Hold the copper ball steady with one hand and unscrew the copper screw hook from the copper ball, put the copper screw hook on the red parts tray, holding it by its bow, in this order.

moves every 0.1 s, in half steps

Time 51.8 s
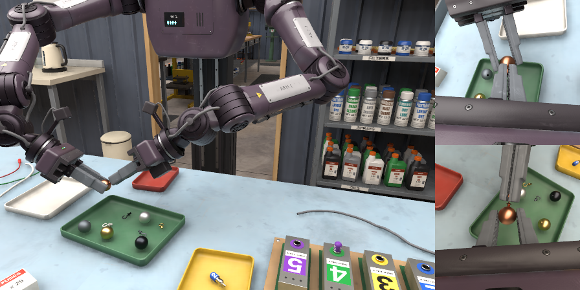C522 R438585397581559497514475404024e378504470 L443581398416555496514528595002e563536443

L501496503599438506500
L501496503597436505500
L503496503600436504500
L504496502600438504500
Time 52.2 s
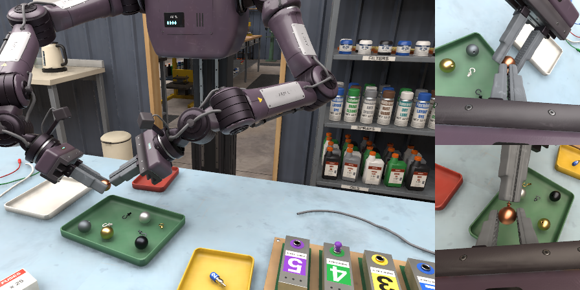C522 R438584397581559497514475404024e378504470 L443581398416555496467456584002e558542448

L504496502599438506500
L504496502599436506500
L504496502600436504500
L504496502600438504500
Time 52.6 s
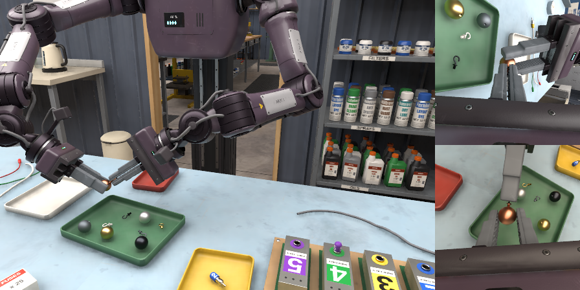C522 R438584397581559497514475404024e378504470 L443581398416554497446417509002e552547454

L504496502597438505500
L504496502597436505500
L504496502589442504500
L504496500553468502500
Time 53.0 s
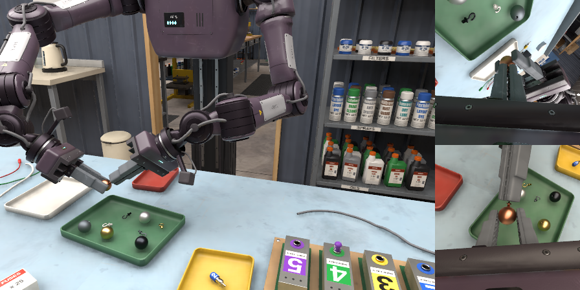C522 R438584397581559497514475404024e378504470 L443581398416554496464438430002e545552460

L504498500517490500500
hold
hold
L501498503500500500500
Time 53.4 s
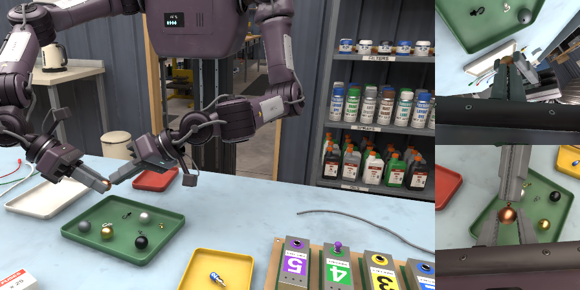C522 R438585397581559497514475404024e378504469 L443581398416554497467444424002e544552461

hold
hold
hold
L504498502498502499516
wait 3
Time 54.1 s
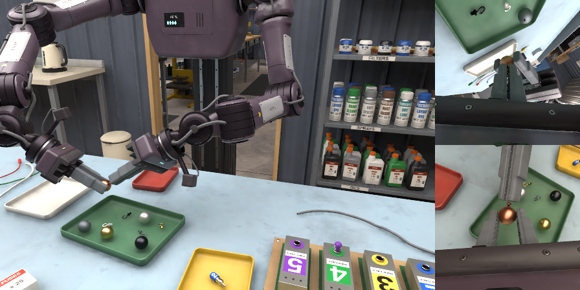C522 R438585397581559497514475404024e378504470 L442581398416554497467444424002e544552461

hold
hold
L499496502494502500500
L502496501460524499500
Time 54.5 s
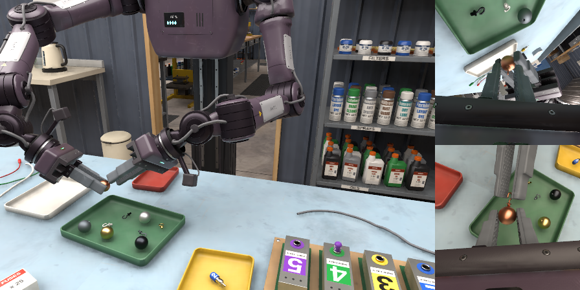C522 R438585397580559497514475404024e378504470 L443581398416554497466443425018e544552461

L504498502422550496500
L502498501405562496500
L502498501402562497500
L502498501402564497500
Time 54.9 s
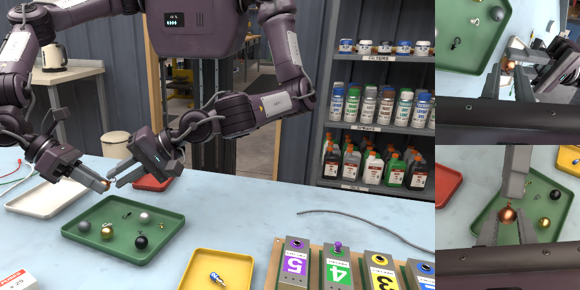C522 R438585397580559497514475404024e378504470 L443581398416554497446416493018e551548455

L501498503400564496500
L501498503400562496500
L501500503400562496500
L499498502400564496500
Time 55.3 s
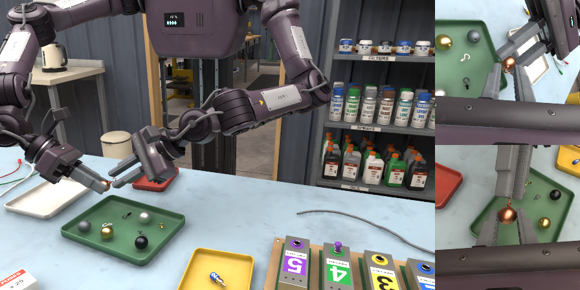C522 R438585397580559497514475404024e378504470 L443581398416554496461445574018e557543450

L499498502400564496500
L501498503400562496500
L501500503400562496500
L501498503400564496500
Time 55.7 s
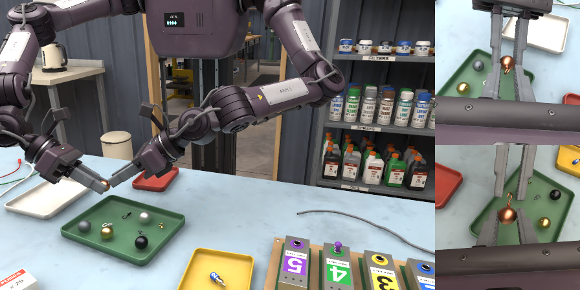C522 R438585397580559497514475404024e378504470 L443581398416554496505516599018e562537444

L499498502401564494500
L499498502400562496500
L501500503402562497500
L501500503400564496500
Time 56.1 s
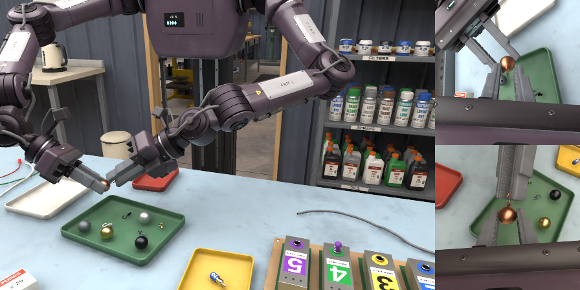C522 R438585397580559497514475404024e378504470 L443581398416554496545574549018e565531439

L501498503400564496500
L500498504400562496500
L501500503400562496500
L499500502400564496500
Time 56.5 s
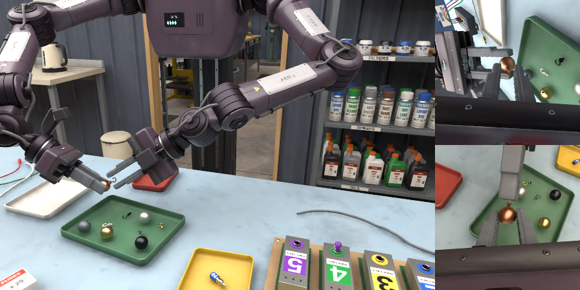C522 R438585397580559497514475404024e378504470 L443581398416554496551577462018e566525434

L499498502400564496500
L501498503401562494500
L500498504401562494500
L498498504402564497500
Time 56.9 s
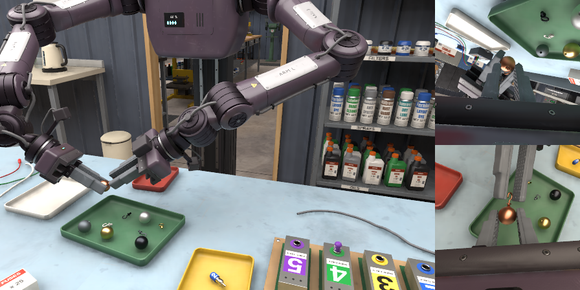C522 R438585397580559497514475404024e378504470 L442581398416554496519522404018e566519430

L499500502402564497490
L502500501400564496500
L501498503405562496482
L500498504439540497500
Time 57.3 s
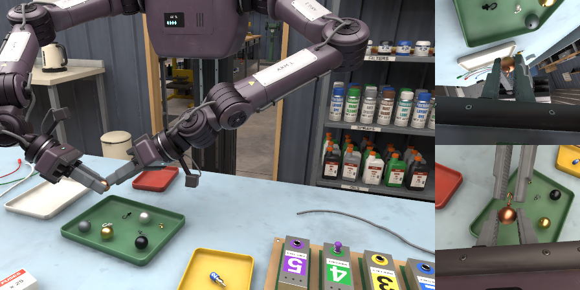C522 R438585397580559497514475404024e378504470 L442581398416554497472451417018e565513426

L500498504478514500500
L499498502
L501500503504496500500
L501498503536478502500e496504500
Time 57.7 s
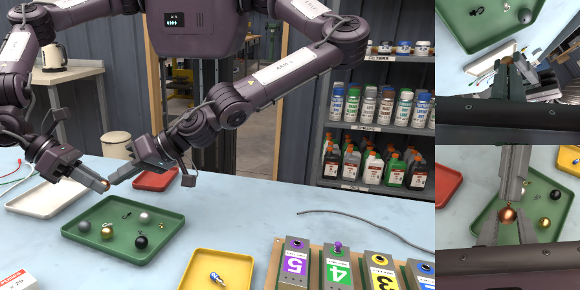C522 R438585397580559497514475404024e378504470 L442581398416554496468444423002e565512426

L501498503572454503500
L501498503589442504500
L501498503592442503500
L501498503594442504500
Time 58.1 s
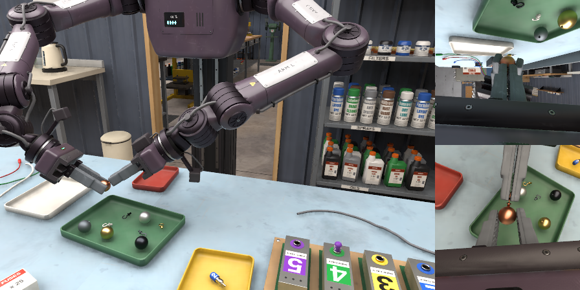C522 R438585397581559497514475404024e378504470 L442581398416554496505501400002e566516429

L501498503594440504500
L501498503592440503500
L501498503592440503500
L501498503593440505500
